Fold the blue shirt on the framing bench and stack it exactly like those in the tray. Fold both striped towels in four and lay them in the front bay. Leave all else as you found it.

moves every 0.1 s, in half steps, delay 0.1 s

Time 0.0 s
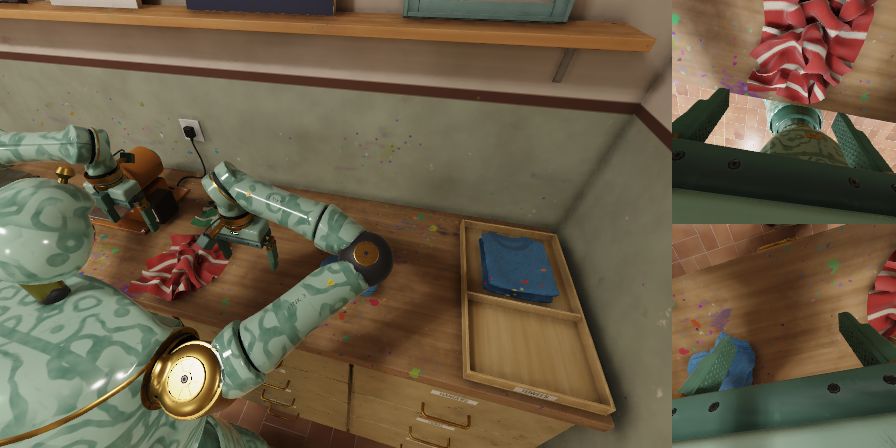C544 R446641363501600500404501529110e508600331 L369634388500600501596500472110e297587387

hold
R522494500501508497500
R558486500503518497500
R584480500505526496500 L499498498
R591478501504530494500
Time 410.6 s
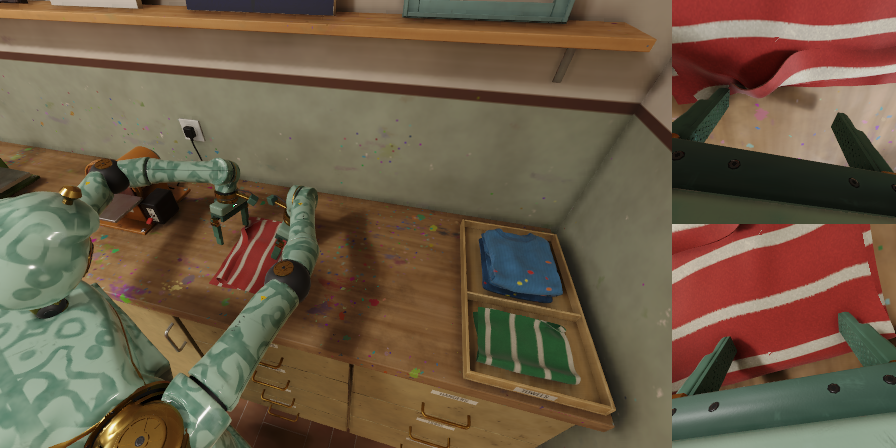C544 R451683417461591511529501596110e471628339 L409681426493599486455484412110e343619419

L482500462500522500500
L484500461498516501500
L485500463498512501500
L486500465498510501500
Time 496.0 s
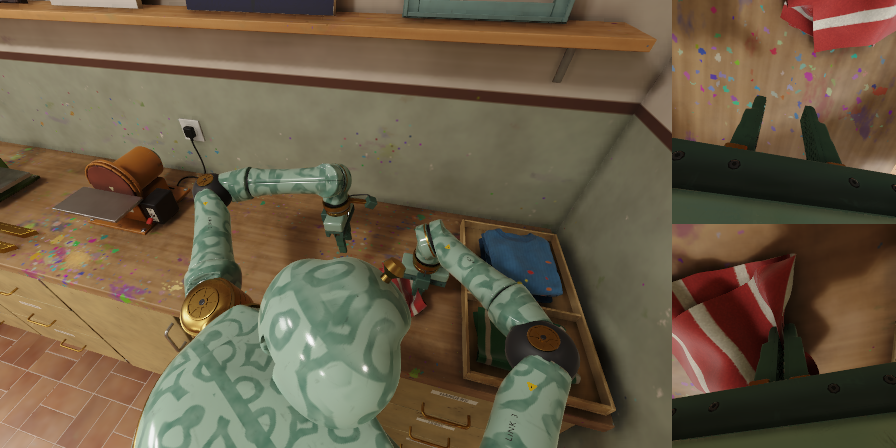C544 R550679368500600504596501472004e571615297 L501661395516599499473503404039e421614396

L562510472498500505500
L558510472498500505500
L535506481
L514502492
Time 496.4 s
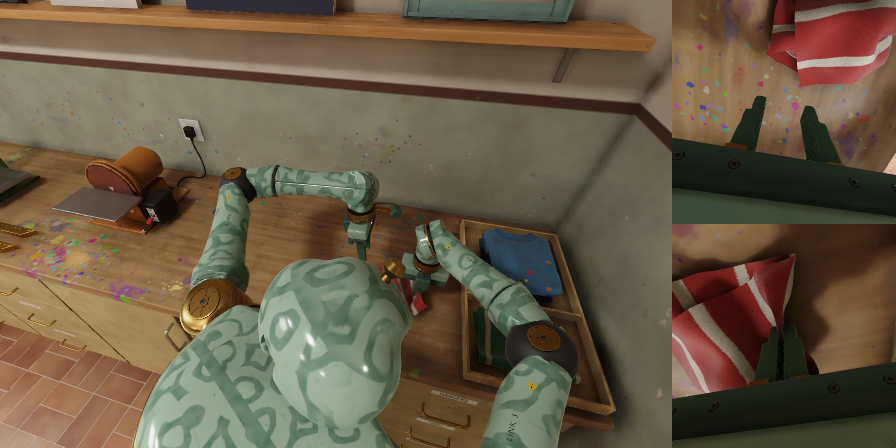C544 R550679368500600504596501472004e571615297 L515664389510599497473500404039e437612398

R497498499
hold
hold
hold
R499498498500500500512
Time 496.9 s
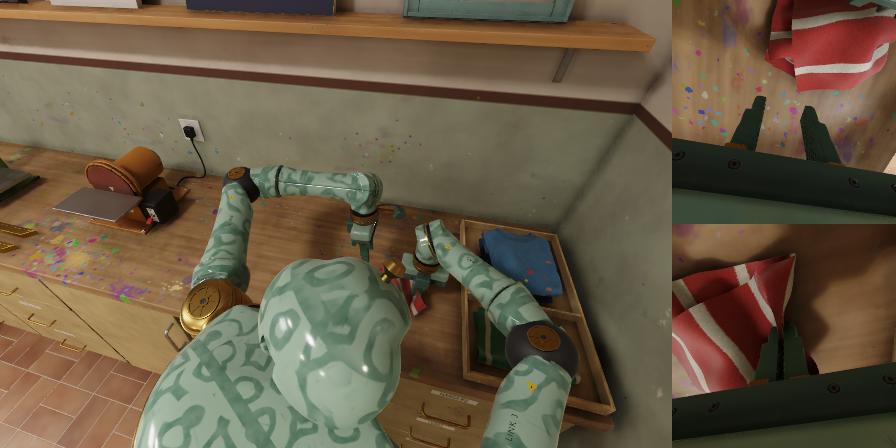C544 R550679368500600504596501472004e571615297 L516664389510599497473500404039e439612398

R499496498500500500527
hold
R500492500
R501476497499500503500 L498504494500496500500
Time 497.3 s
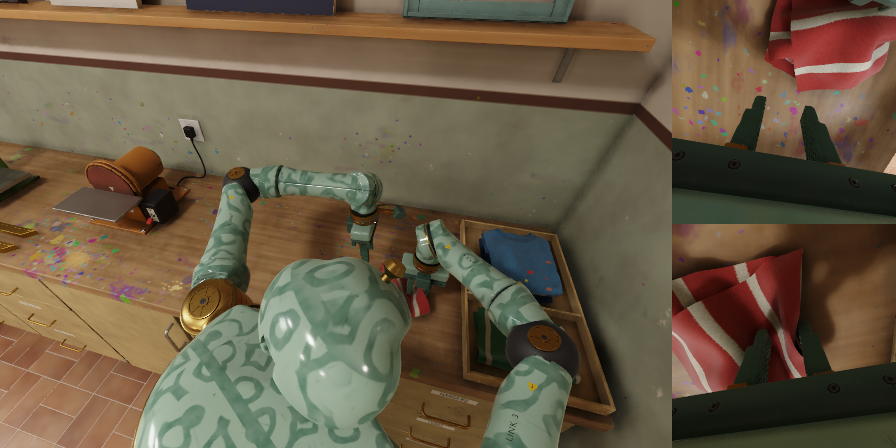C544 R550679368500600504596501472031e571615297 L516664389510599497473500404039e438612398

R502456495500500504505 L496508491500490500500
R505444491502500506500 L495510487500486500500
R507444486503500507500 L497510486501484502500
R519450468502500506500 L499516483499478503500
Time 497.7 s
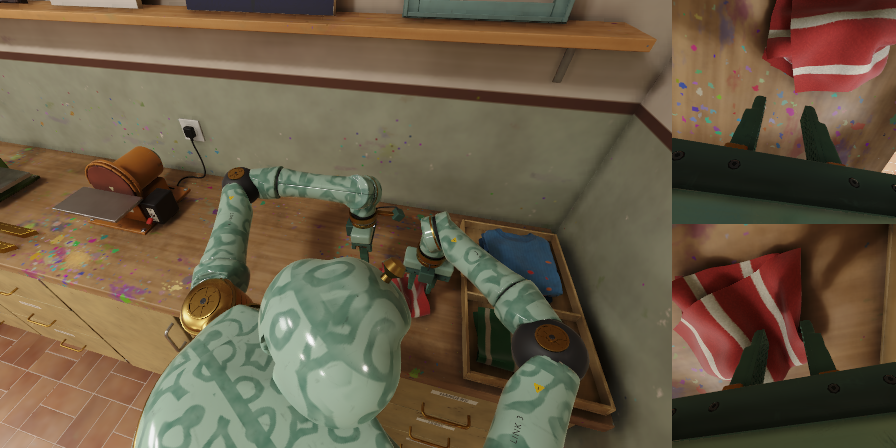C544 R550671367497600504596504471036e572611296 L515665388511599497478500402039e438612398

R533456448503500503503 L502520480500474504500
R538458435503500503500 L504522479500472506500
R538458430503500503500 L506522478500472506500
R539460432503500503500 L506524478500472504500
